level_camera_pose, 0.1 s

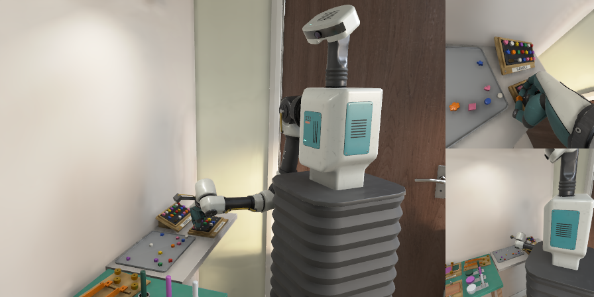R -111 582 1301, -1 100 4, -29 -4 96, 3, tips 17 33 106, 18 58 108, 7 43 70, -10 40 62, -22 39 56. Base. Camera 1445, 0 19 98, 100 0 0
R472645575499600504471496596003t500500500i500500500m500500500r500500500l500500500 B500500500

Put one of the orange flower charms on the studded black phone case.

R476646584498600503455496589001t500501499i500498499m500500501l500500501
